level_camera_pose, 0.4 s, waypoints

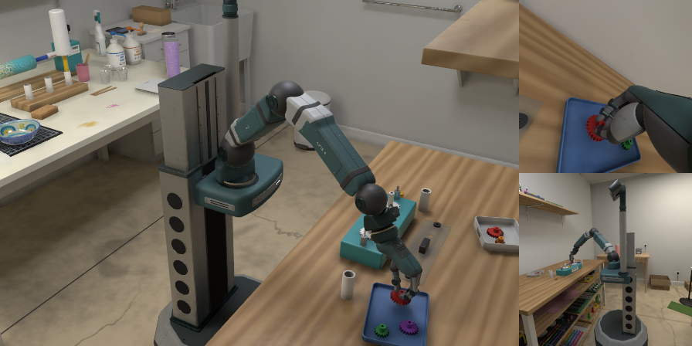R 344 873 1003, 0 100 0, 59 0 -80, 5, tips 15 36 124, 24 56 125, 6 58 125. Base. Camera 925, 0 48 88, 100 0 0
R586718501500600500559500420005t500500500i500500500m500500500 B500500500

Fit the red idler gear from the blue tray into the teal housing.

R585700522502600499565498424000t501511496i499493498m500495498
